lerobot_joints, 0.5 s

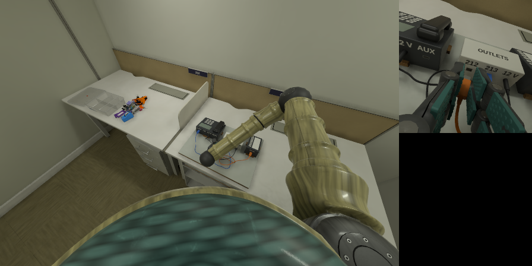R joints 87 30 43 121 24 103 148, 634 -223 127, 68 -54 -49, -61 -79 2, 15. Torso joints 804. Camera 126 -11 897, 63 -8 -77, -13 -99 0
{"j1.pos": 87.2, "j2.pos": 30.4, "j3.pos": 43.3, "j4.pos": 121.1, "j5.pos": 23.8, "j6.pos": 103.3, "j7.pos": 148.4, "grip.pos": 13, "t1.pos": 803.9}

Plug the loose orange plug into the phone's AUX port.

{"j1.pos": 86.3, "j2.pos": 24.7, "j3.pos": 44.8, "j4.pos": 112.5, "j5.pos": 23.4, "j6.pos": 97.1, "j7.pos": 144.6, "grip.pos": 0, "t1.pos": 803.5}
